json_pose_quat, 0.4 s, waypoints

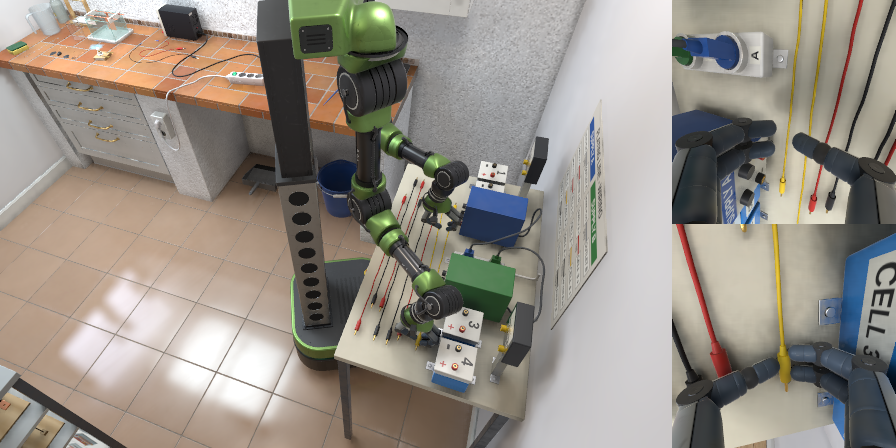R 187 -520 1, 14 -7 -99, 89 -43 15, 9, tips 0 -13 128, 12 13 130, -12 13 131. L 347 -172 66, 32 -16 -93, -83 43 -36, 15, tips 0 17 130, 12 -16 131, -12 -16 131. Base. Camera -61 -1065 1180, 4 65 -76, 99 -10 -4
{"right": {"position": [0.187, -0.520, 0.001], "rotation": [0.065, 0.846, 0.528, 0.042], "gripper": 0.009, "thumb": [0.000, -0.013, 0.128], "index": [0.012, 0.013, 0.130], "middle": [-0.012, 0.013, 0.131]}, "left": {"position": [0.347, -0.172, 0.066], "rotation": [0.096, -0.513, 0.839, -0.155], "gripper": 0.015, "thumb": [0.000, 0.017, 0.130], "index": [0.012, -0.016, 0.131], "middle": [-0.012, -0.016, 0.131]}, "base": [0.000, 0.000, 0.000]}

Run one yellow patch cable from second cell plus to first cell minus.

{"right": {"position": [0.187, -0.520, -0.002], "rotation": [0.066, 0.846, 0.528, 0.043], "gripper": 0.000, "thumb": [0.000, -0.004, 0.122], "index": [0.012, 0.004, 0.126], "middle": [-0.012, 0.005, 0.126]}, "left": {"gripper": 0.016, "thumb": [0.000, 0.017, 0.129]}}
